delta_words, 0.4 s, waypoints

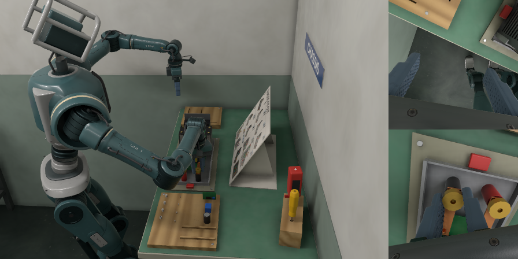R -26 942 1263, -1 100 0, -94 -1 -33, 25. L -116 780 1698, 0 100 0, 11 0 -99, 84. Base. Camera 995, -2 51 86, 100 4 0

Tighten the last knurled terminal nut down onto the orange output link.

R down 1 cw 3 close 25 L right 0
